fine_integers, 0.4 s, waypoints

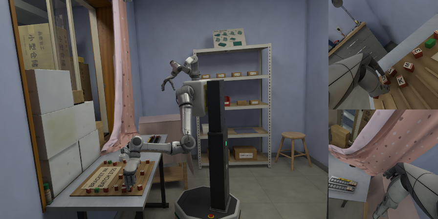R 407 -240 484, 0 0 -100, 100 0 0, 104, tips 9 -10 133, 25 112 135, 7 113 135, -11 113 131. L 191 825 35, 0 0 -100, 25 -97 0, 16, tips 15 -28 134, 16 -73 135, 7 -47 80, -11 -43 71. Base. Camera -474 1725 598, 43 -89 -14, -90 -42 -7
40672,-23977,48365,-22214,-22212,42,10370,876,-998,13307,2489,11226,13492,652,11268,13534,-1138,11309,13134,19091,82526,3512,-31153,-3914,24,1591,1484,-2797,13423,1643,-7333,13516,720,-4683,7991,-1060,-4343,7108,0,0,0

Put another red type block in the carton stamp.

40668,-23944,48372,-22214,-22216,26,10370,877,-993,13309,2491,11222,13493,655,11266,13535,-1140,11305,13136,19070,82520,3521,-31213,-3809,0,0,1607,-3602,13378,1651,-6774,13524,715,-4696,7985,-1059,-4363,7073,-18,-14,-3
